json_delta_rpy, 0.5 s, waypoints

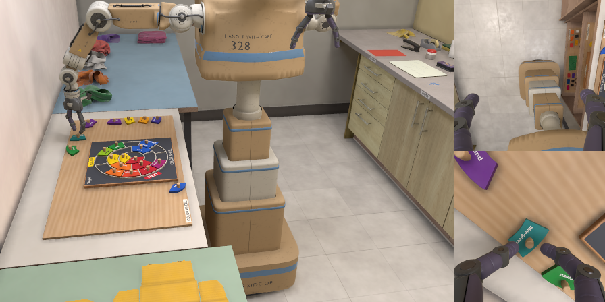R -17 -718 54, 0 0 -100, 76 65 0, 27, tips 0 -22 146, 0 22 146. L 394 109 508, 0 0 -100, 0 -100 0, 126, tips 0 75 146, 0 -74 147. Base. Camera 1718 -435 897, -85 17 -49, 18 98 3

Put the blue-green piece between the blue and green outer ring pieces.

{"right": {"position": {"x": 1.6, "y": -2.6, "z": -19.7}, "rotation": {"roll": 0.0, "pitch": -0.1, "yaw": 0.0}, "grip": 0.10, "thumb": {"thumb_x": 0.0, "thumb_y": 8.1, "thumb_z": 0.0}, "index": {"index_x": 0.0, "index_y": -7.5, "index_z": 0.0}}, "left": {"position": {"x": 0.2, "y": -0.5, "z": -0.1}}, "base": {"forward": -0.1, "left": 0.0, "turn_left": 0.0}}
